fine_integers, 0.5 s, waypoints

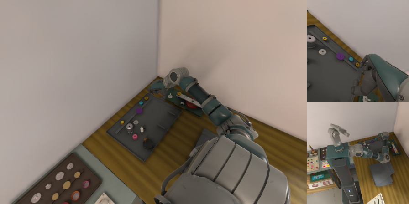R 482 -471 102, 2 -1 -100, 97 23 2, 24, tips 17 19 107, 16 74 107, 6 43 74, -10 41 66, -21 39 60. Base. Head -46 48. Camera 107 -62 682, 47 -48 -75, -72 -70 0
48158,-47140,10190,19393,24409,42,2439,1654,1943,10656,1648,7425,10740,635,4339,7408,-1008,4064,6572,-2118,3904,5956,0,0,0,-7972,8379

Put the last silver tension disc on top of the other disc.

48857,-35726,9628,11442,29072,17,2405,1659,1969,10582,1620,7468,10720,637,4349,7373,-1013,4072,6568,-2087,3893,5959,8,-11,4,-7968,8381
